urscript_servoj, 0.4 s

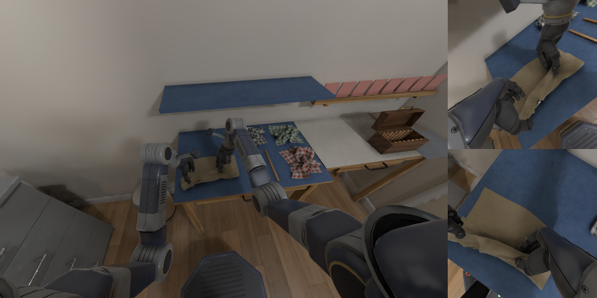R joints -8 46 -2 54 18 -102 16, 514 -53 830, -67 22 -70, 74 13 -66, 6, tips 15 35 124, 21 57 125, 4 56 125, -12 65 121, -28 53 109. L joints -16 24 4 101 5 -101 9, 467 81 885, -26 -13 -96, -96 15 24, 50, tips 15 -14 124, 21 -79 125, 4 -80 125, -13 -79 121, -28 -82 110. Torso joints 583. Base. Head -9 49. Camera 111 -11 1442, 65 -10 -75, -15 -99 0
servoj([-0.1480, 0.7953, -0.0392, 0.9420, 0.3069, -1.7748, 0.2746]) # right
rq_move(239) # right
set_thumb([0.015, 0.035, 0.124]) # right
set_index([0.021, 0.057, 0.125]) # right
set_middle([0.004, 0.056, 0.125]) # right
set_ring([-0.012, 0.065, 0.121]) # right
set_little([-0.028, 0.053, 0.109]) # right
servoj([-0.2744, 0.4132, 0.0776, 1.7668, 0.0840, -1.7581, 0.1513]) # left
rq_move(122) # left
set_thumb([0.015, -0.014, 0.124]) # left
set_index([0.021, -0.079, 0.125]) # left
set_middle([0.004, -0.080, 0.125]) # left
set_ring([-0.013, -0.079, 0.121]) # left
set_little([-0.028, -0.082, 0.110]) # left
set_torso([0.583])
set_base([0.000, 0.000, 0.0000])
set_head([-0.1486, 0.8495])

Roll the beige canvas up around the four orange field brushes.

servoj([-0.1481, 0.7957, -0.0391, 0.9409, 0.3071, -1.7741, 0.2743]) # right
rq_move(241) # right
set_middle([0.004, 0.055, 0.124]) # right
set_ring([-0.012, 0.066, 0.121]) # right
set_little([-0.027, 0.053, 0.109]) # right
servoj([-0.3002, 0.2053, 0.0378, 1.9959, 0.0160, -1.5787, 0.1314]) # left
rq_move(123) # left
set_ring([-0.013, -0.080, 0.121]) # left
set_little([-0.029, -0.082, 0.109]) # left
set_base([0.000, 0.000, -0.0004])
set_head([-0.1506, 0.8501])
